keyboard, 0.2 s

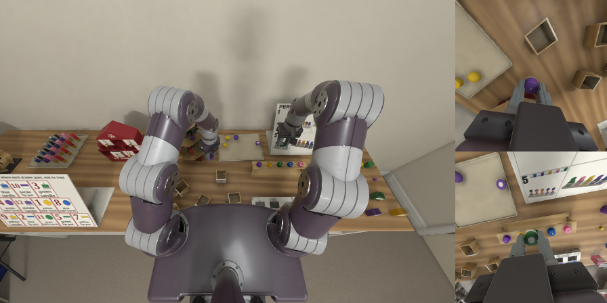R 268 601 437, 0 100 0, 100 0 1, 29. L -93 678 414, -8 99 -9, -69 -12 -71, 28. Base. Head 0 57. Camera 790, 0 84 54, 100 0 0

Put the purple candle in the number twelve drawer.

R> x29 L> x28 B -1 1 0.0
